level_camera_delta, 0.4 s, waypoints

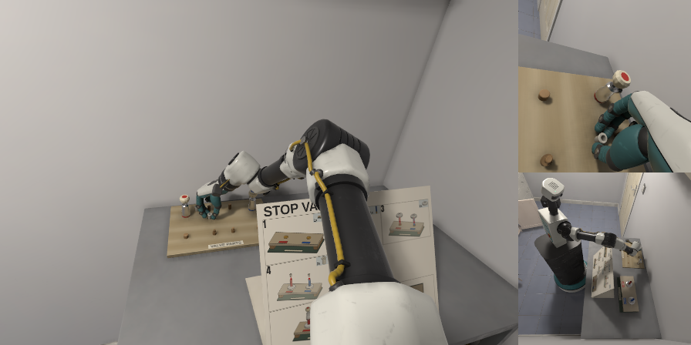R -122 516 634, 0 100 0, -91 0 41, 12, tips 15 33 125, 24 61 125, 6 60 126, -10 40 66, -21 39 60. Base. Head -55 26. Camera 1405, 3 48 87, 100 -7 0

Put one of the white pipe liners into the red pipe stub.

R500500500500500500489t499503500i500491500m500496499r500500500l500500500 B500500500
